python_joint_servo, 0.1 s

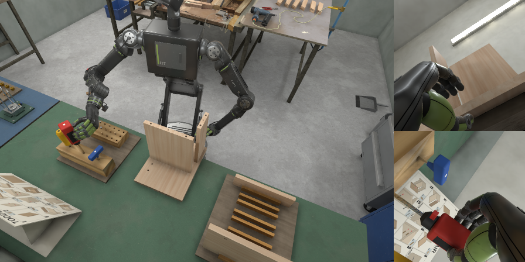R joints 31 44 -29 116 7 -55 -44, 600 -286 1028, 80 -57 -18, 55 82 -14, 38, tips 11 17 124, 21 71 126, 4 69 125, -12 67 122, -27 66 109. L joints 23 46 -103 81 -112 -104 150, 342 202 806, 93 -37 -1, 0 2 -100, 42, tips 15 -18 124, 21 -75 125, 4 -75 125, -13 -76 121, -28 -78 110. Torso joints 416. Base. Camera 1086 289 1778, -63 -8 -77, -19 98 6
right.servo_j([0.547, 0.765, -0.512, 2.018, 0.120, -0.953, -0.764])
right.gripper.move(0.038)
right.move_thumb(0.011, 0.017, 0.124)
right.move_index(0.021, 0.071, 0.126)
right.move_middle(0.004, 0.069, 0.125)
right.move_ring(-0.012, 0.067, 0.122)
right.move_little(-0.027, 0.066, 0.109)
left.servo_j([0.407, 0.805, -1.806, 1.407, -1.954, -1.818, 2.621])
left.gripper.move(0.042)
left.move_thumb(0.015, -0.018, 0.124)
left.move_index(0.021, -0.075, 0.125)
left.move_middle(0.004, -0.075, 0.125)
left.move_ring(-0.013, -0.076, 0.121)
left.move_little(-0.028, -0.078, 0.110)
torso.move(0.416)
base.move(0.000, 0.000, 0.000)

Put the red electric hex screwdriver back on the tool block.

right.servo_j([0.552, 0.766, -0.512, 2.021, 0.126, -0.959, -0.766])
right.gripper.move(0.023)
right.move_thumb(0.011, 0.037, 0.120)
right.move_index(0.021, 0.059, 0.123)
right.move_middle(0.003, 0.063, 0.123)
right.move_ring(-0.012, 0.064, 0.121)
left.servo_j([0.407, 0.804, -1.806, 1.406, -1.954, -1.819, 2.621])
left.gripper.move(0.041)
left.move_index(0.021, -0.076, 0.126)
left.move_ring(-0.012, -0.077, 0.122)
